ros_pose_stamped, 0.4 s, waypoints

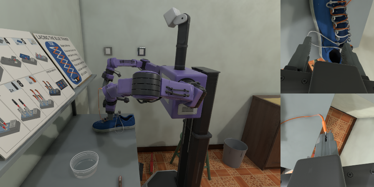R 541 -309 232, 36 2 -93, 51 -84 18, 2. L 460 2 150, 5 -50 -87, -13 -86 49, 60. Base. Camera 379 862 567, -11 -94 -31, -99 10 2
right_pose: {position: {x: 0.5407, y: -0.3091, z: 0.2316}, orientation: {x: 0.943, y: 0.278, z: 0.178, w: 0.042}}
right_gripper: {position: 0.0019}
left_pose: {position: {x: 0.4603, y: 0.0021, z: 0.1502}, orientation: {x: 0.964, y: -0.055, z: 0.041, w: 0.256}}
left_gripper: {position: 0.0600}
base: {forward: 0.0000, left: 0.0000, turn_left: 0.000}

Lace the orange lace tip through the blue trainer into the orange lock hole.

right_pose: {position: {x: 0.4805, y: -0.3191, z: 0.1652}, orientation: {x: 0.993, y: 0.013, z: 0.114, w: 0.020}}
right_gripper: {position: 0.0000}
left_pose: {position: {x: 0.4518, y: -0.0012, z: 0.1334}, orientation: {x: 0.902, y: -0.325, z: 0.144, w: 0.244}}
